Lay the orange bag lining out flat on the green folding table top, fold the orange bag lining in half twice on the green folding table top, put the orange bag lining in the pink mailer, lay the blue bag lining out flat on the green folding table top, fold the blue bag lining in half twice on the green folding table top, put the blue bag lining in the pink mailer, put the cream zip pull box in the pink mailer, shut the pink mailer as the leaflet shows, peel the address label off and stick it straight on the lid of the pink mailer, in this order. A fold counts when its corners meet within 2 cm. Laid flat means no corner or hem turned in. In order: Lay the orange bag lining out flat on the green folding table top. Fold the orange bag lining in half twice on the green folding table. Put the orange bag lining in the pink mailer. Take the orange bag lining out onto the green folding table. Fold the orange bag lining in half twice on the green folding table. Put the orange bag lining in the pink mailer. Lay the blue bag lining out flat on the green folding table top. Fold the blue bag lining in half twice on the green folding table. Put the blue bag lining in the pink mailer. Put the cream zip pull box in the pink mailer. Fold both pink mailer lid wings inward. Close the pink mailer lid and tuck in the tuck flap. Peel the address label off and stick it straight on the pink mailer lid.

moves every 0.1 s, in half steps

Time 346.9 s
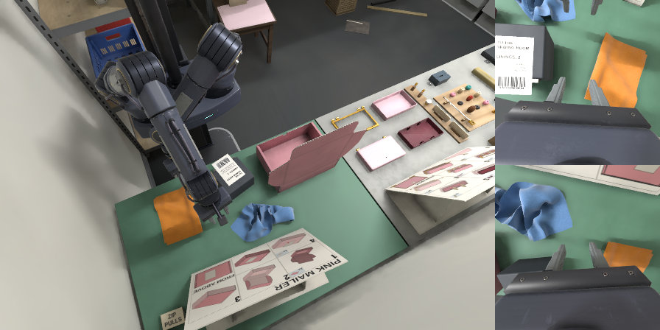C563 R472717309509599489420501440046e434611368 L447715340530587460419501441046e480610390

hold
hold
hold
Le524520487
Le548542477
L502500502e561560471
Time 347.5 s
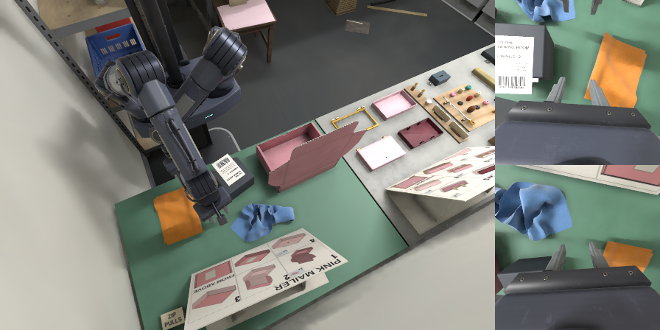C563 R472717309510599489420501440046e434611368 L447715341530587460419501441046e485614387

L500500502e558566474
Le556570476
Le552578478
Le548584479
Le543588482
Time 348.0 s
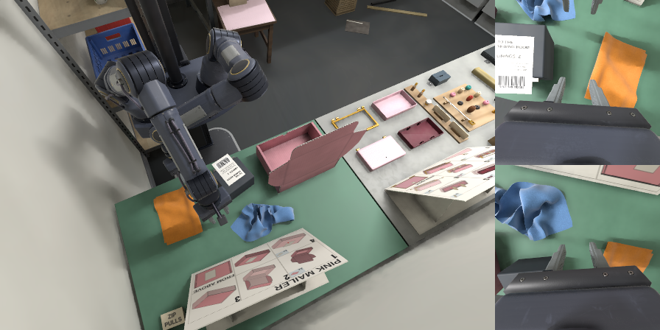C563 R472717309510599489420501440046e434611369 L447715341530587460419500441046e499633381

Le535592485
Le528598488
Le522604491
R498498502500500500504 L499500504500500500494e517596496
R493498505498502500500 L518484517498500498500e523534508
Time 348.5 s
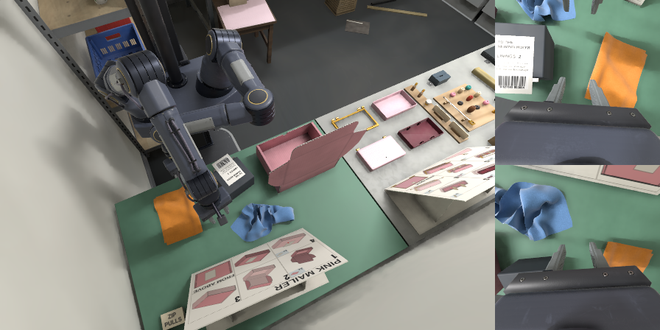C563 R472717309510599489420501440046e434611368 L447715341529587460419500441046e506657379

R486500510496504499500 L539462536497500495500e534460519
R482496513494504497500 L559444549497498493504e548404533
R478500515494504497500 L571446555499498494500e556410545
R476502515494506497500 L580448559497498495500
R476500515494506497500 L584452557497500495500e568428571
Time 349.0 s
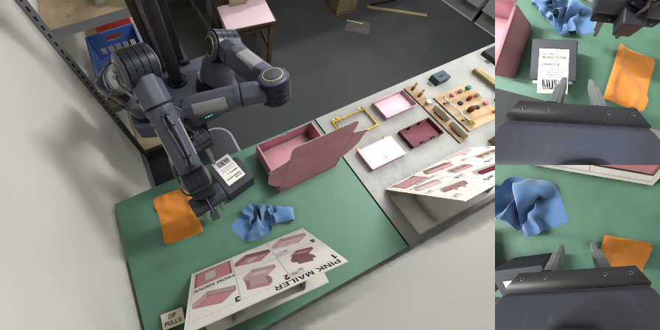C563 R467717312511598485418500443050e432607371 L463703352533584458420502441040e519641388

R476500515494506497500 L587458556497500495500e567430581
R474500514494506497500 L589462554497500495500e573444592
R476500515494506497500 L591470552496502497500e578466603
R474500514494506497500 L595472551496502497500e579472619
R476498515494506497500 L594478549496502499500e571480630
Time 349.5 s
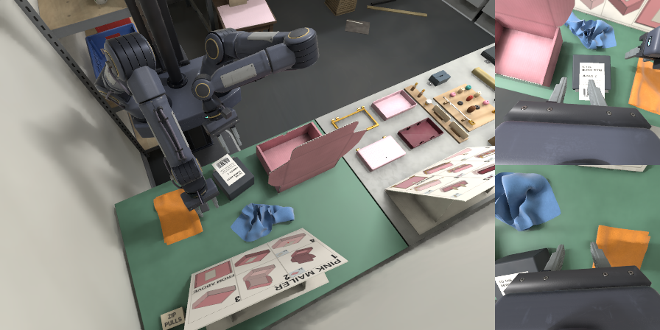C563 R461718315513597479415500447050e429602374 L486694366535582454419502442040e538628414

R474500514494506497500 L594482547496502499500e563486643
R474500514492504497500 L596484547494504499500e553494658
R474500514492504497500 L596486547494504499500e539500668
R476500515494506497500 L596490547496504499500e524508674
R476500515494506497500 L598492547496504499500e508520673
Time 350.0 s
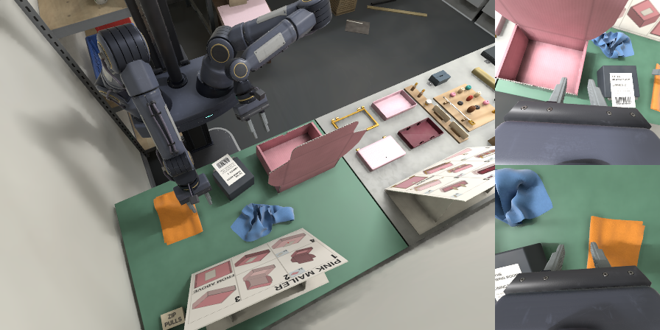C563 R455718318514595473413499451050e426599376 L511690377533579449417499445040e550626455

R474500514494506497500 L598494549e495528669
R474500514494506497500 L595494551498502500500e480536657
R474500512494506497500 L593494552498504500500e466540645
R476500513494504497500 L593494552e458540629
R474500512494504497500 L595494557500502500500e453540612
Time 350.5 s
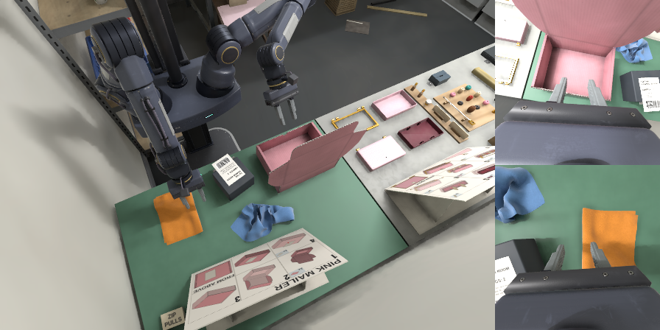C563 R449718322515593468410499456050e423596378 L536689390531579447415498447040e544635495

R474502512494506497500 L592494558e453540594
R476500513494506497500 L588494558502502500500e460546575
R476502513494506497500 L588494560502502500500e462546563
R476500513494506497500 L585490563504502501500e466538550
R476500513494504497500 L583488567
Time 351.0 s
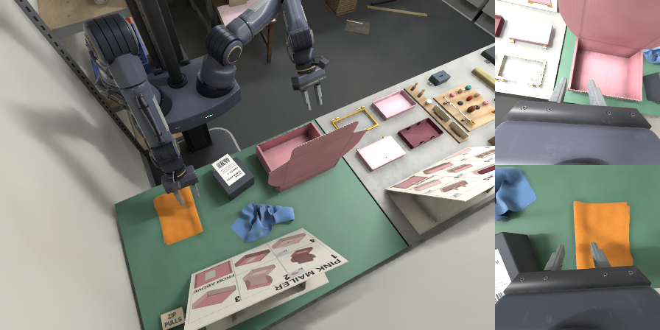C563 R443719325515591462408499461050e421594378 L560687406529580447414498449040e533647514

R478500513496504497500 L577488566506500499500
R478500511496504497500 L569488563506500499500
R485498508 L544490543
L516494517
L500496502
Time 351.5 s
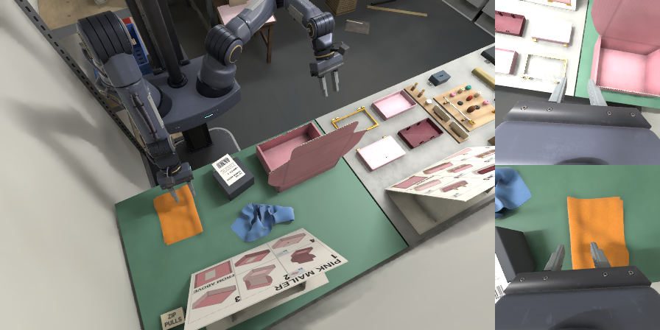C563 R439719327516590459407500463050e418593377 L574685419529582450414499449040e529649519

R498500500
hold
hold
L496498499502500500500
R496500499 L494498499
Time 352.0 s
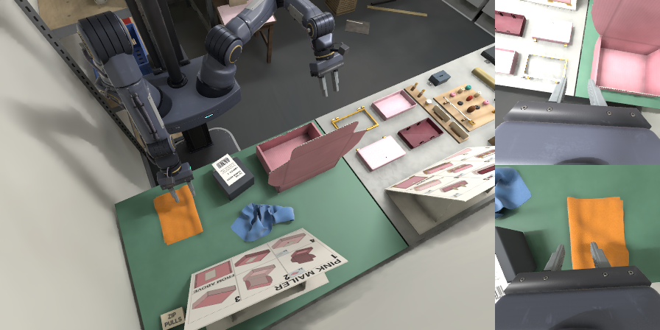C563 R439719327516590459407500463050e418593377 L574685418529582451414500449040e529648519

hold
R496500499
hold
hold
R502520488
R508540475
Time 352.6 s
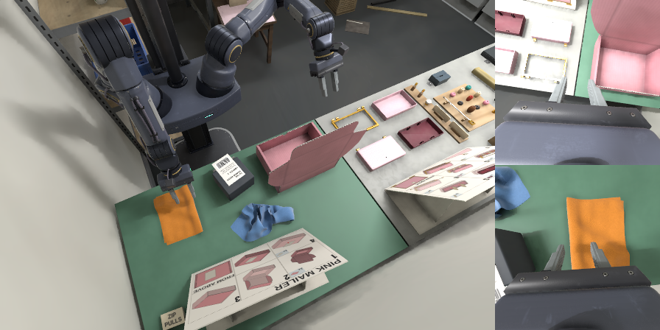C563 R439722325516590459407500463050e419594375 L574685418529582451414500449040e529648519

R508550471
R508544477
R504538484
R503532490
R501518494
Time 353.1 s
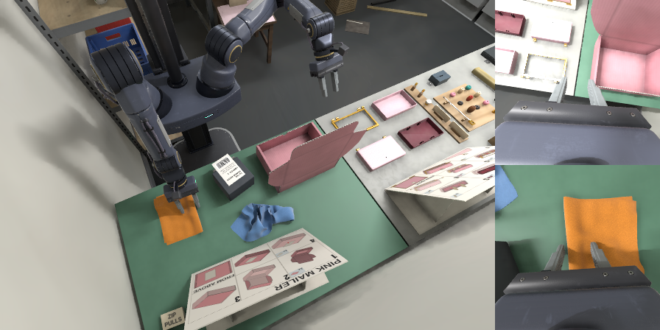C563 R442732320516590459407500463050e423604365 L574685418529582451414500449040e529648519

R498506498
hold
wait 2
R498502500
R498504500
R498504498
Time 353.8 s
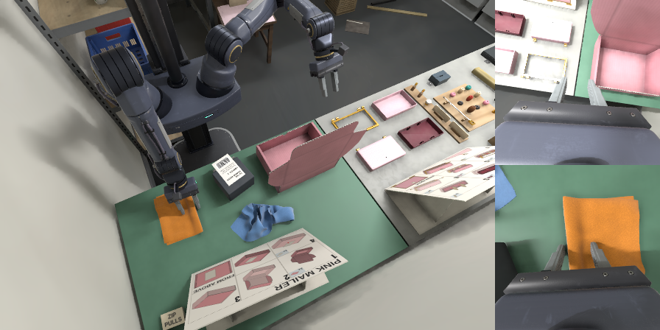C563 R442733320516590459407500463050e423605364 L574685418529582451414500449040e529648519

R498506498500500500485
hold
hold
hold
R498504502500500498500
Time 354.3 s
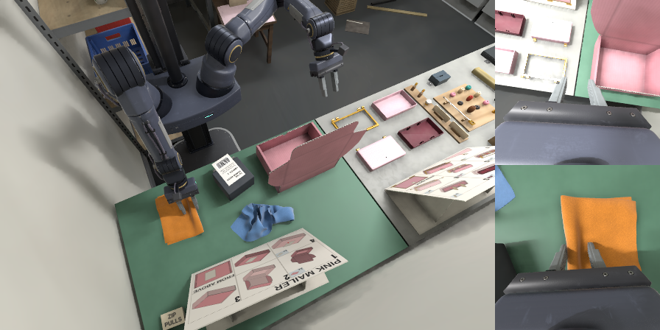C563 R441733319515590459407499463036e424605364 L574685418529582451414500449040e529648519

R500504502500500498497
R500506502500500498490
hold
R498506502502500500509
hold
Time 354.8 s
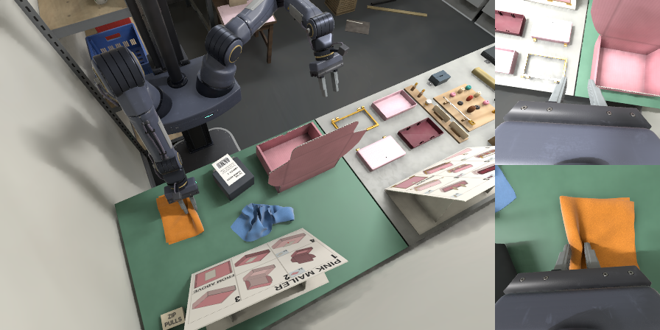C563 R442733319516590458407499463026e423605364 L574685418529582451414500449040e529648519

hold
hold
R496506501500500498485
hold
hold
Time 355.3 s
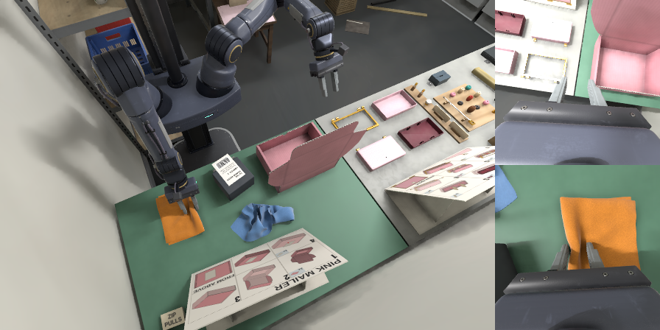C563 R442733319516589458407500463035e423605364 L574685418529582451414500449040e529648519

R496506501502500500500
hold
hold
R498506502502500500490
R498506502502500500490
